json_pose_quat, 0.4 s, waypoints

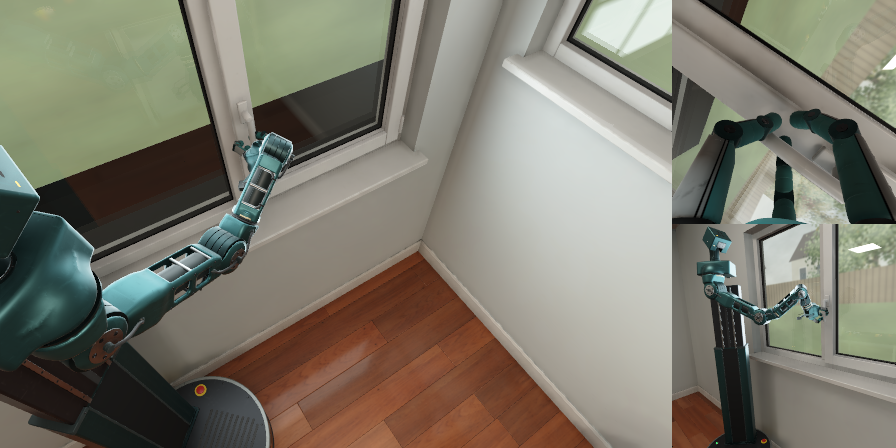R 114 646 1260, -67 67 -33, -24 23 94, 18, tips 0 -12 153, 14 8 152, -21 12 154. Camera 514 -181 2115, -9 58 -81, 98 20 3
{"arm": {"position": [0.114, 0.646, 1.260], "rotation": [0.220, 0.315, -0.752, -0.535], "gripper": 0.018, "thumb": [0.000, -0.012, 0.153], "index": [0.014, 0.008, 0.152], "middle": [-0.021, 0.012, 0.154]}}

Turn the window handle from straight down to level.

{"arm": {"position": [0.117, 0.649, 1.260], "rotation": [0.212, 0.326, -0.749, -0.536], "gripper": 0.000, "index": [0.013, 0.008, 0.152], "middle": [-0.002, 0.002, 0.144]}}
